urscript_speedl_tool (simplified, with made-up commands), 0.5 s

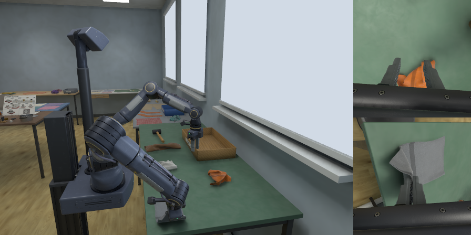R -24 608 775, -12 80 59, -15 -60 78, 3. L 112 506 1216, -1 100 0, 57 0 82, 41. Base. Camera 688, 0 25 97, 100 0 0

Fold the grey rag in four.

right: speedl(in_tool([0.000, 0.077, 0.023, 0.63, 0.00, 0.00]), a=5)
right: rq_move(252)
left: speedl(in_tool([0.000, 0.000, 0.000, 0.00, 0.00, 0.00]), a=5)
left: rq_move(160)
set_base([0.000, 0.000, 0.000])
